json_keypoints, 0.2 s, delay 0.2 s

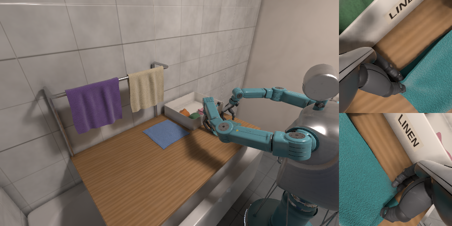R 605 -91 29, -35 -14 -93, 86 34 -37, 48, tips 15 15 124, 21 79 125, 4 79 125. L 595 126 34, -63 -11 -77, -77 -3 64, 0, tips 15 -38 126, 22 -51 126, 4 -50 125. Base. Camera 24 974 762, 67 -53 -51, -63 -78 -1
{"right": {"points": [646.7, -74.9, 140.1, 575.5, -102.7, 41.5, 634.2, -79.4, 16.1], "thumb": [15.1, 15.5, 124.3], "index": [20.8, 78.6, 124.9], "middle": [4.1, 78.6, 125.1]}, "left": {"points": [671.1, 138.7, 126.1, 587.5, 125.3, 40.5, 602.9, 125.8, 27.7], "thumb": [15.2, -37.7, 125.5], "index": [22.5, -51.0, 125.8], "middle": [4.1, -50.5, 125.1]}, "base": [0.0, 0.0, 0.000]}

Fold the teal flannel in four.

{"right": {"points": [645.3, -74.7, 145.1, 575.6, -103.0, 45.6, 634.6, -79.1, 20.9], "thumb": [15.1, 15.4, 124.3], "index": [20.8, 78.7, 124.9], "middle": [4.1, 78.3, 125.3]}, "left": {"points": [670.6, 138.7, 128.3, 588.9, 125.6, 40.8, 604.9, 126.2, 28.1], "thumb": [15.7, -44.2, 122.5], "index": [21.0, -48.5, 124.3], "middle": [4.1, -53.0, 124.6]}}
